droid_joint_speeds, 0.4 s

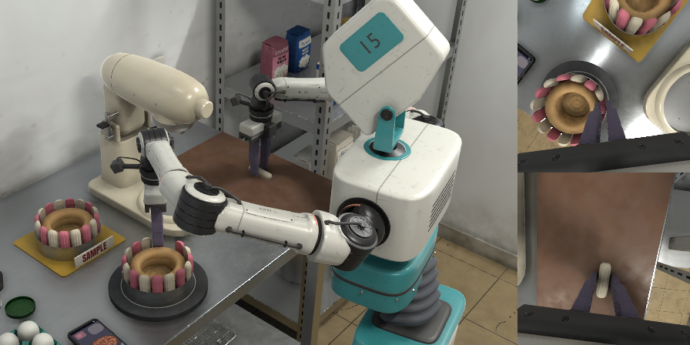R joints 83 45 -79 89 -95 97 -125, 513 -262 21, 0 0 -100, -22 -98 1, 32. L joints 115 38 -113 85 -70 85 76, 520 230 91, 0 0 -100, 56 -83 0, 12. Torso joints 349. Camera -344 1414 1204, 38 -75 -54, -88 -47 3

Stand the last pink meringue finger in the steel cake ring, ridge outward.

[0.00, 0.00, 0.00, 0.00, 0.00, 0.00, 0.00, 0.81, 0.00, 0.00, 0.00, 0.00, 0.00, 0.00, 0.00, 0.84, 0.000]
